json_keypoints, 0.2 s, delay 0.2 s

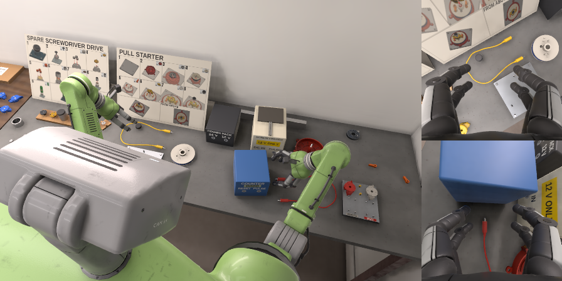R 596 -179 64, 8 57 -82, 88 35 33, 75, tips 18 -45 147, 18 45 147, -18 45 147, -18 -45 147. L 551 439 150, 40 -18 -90, -41 -91 0, 75, tips 18 46 147, 18 -45 147, -18 -45 147, -18 45 147. Base. Camera -21 -178 981, 56 25 -79, 38 -92 -2
{"right": {"points": [586.8, -247.8, 162.0, 554.6, -195.9, 48.3, 637.9, -162.9, 79.3], "thumb": [18.4, -45.5, 146.8], "index": [18.4, 45.4, 146.7], "middle": [-18.4, 45.4, 146.7], "ring": [-18.4, -45.4, 146.7]}, "left": {"points": [503.7, 460.2, 258.0, 531.9, 395.5, 149.9, 570.7, 482.5, 149.9], "thumb": [18.4, 45.8, 146.9], "index": [18.4, -45.5, 146.7], "middle": [-18.4, -45.5, 146.7], "ring": [-18.4, 45.5, 146.7]}, "base": [0.0, 0.0, 0.000]}

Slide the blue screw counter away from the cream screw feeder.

{"right": {"points": [576.6, -227.9, 152.7, 543.9, -176.3, 39.0, 627.6, -143.0, 69.9], "thumb": [18.4, -45.7, 146.8], "index": [18.4, 45.7, 146.7], "middle": [-18.4, 45.7, 146.7], "ring": [-18.4, -45.7, 146.7]}, "left": {"points": [503.7, 460.1, 258.1, 531.6, 395.1, 150.0, 570.7, 482.7, 150.0], "thumb": [18.4, 45.6, 146.9], "index": [18.4, -46.2, 146.8], "middle": [-18.4, -46.2, 146.8], "ring": [-18.4, 46.2, 146.8]}}
